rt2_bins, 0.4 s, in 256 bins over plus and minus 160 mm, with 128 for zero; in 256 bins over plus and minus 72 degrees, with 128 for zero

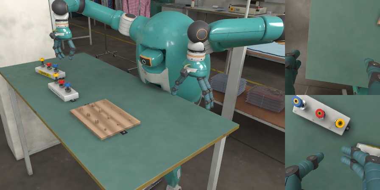R 420 -336 159, 0 0 -100, 35 -94 0, 34, tips 0 -26 145, 12 25 147, -12 25 146. L 352 361 139, 0 0 -100, 0 -100 0, 126, tips 0 75 145, 12 -74 147, -12 -74 147. Camera 1068 763 531, -67 -60 -43, -67 74 2

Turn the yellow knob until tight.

1 128 128 128 128 128 128 187 128 128 128 128 128 128 128 128 128 128 128 128 128 128 128 0 128 128 128 128 128 128 128 128 128
